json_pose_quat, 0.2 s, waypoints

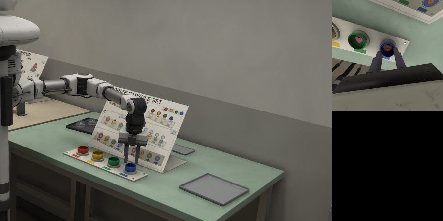R 528 -417 919, 0 1 -100, 50 -86 -1, 32. Base. Camera -867 -1486 1610, 80 53 -26, 57 -81 10
{"arm": {"position": [0.528, -0.417, 0.919], "rotation": [0.005, -0.966, -0.260, 0.000], "gripper": 0.032}, "base": [0.000, 0.000, 0.000]}

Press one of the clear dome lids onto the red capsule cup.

{"arm": {"position": [0.528, -0.417, 0.920]}}
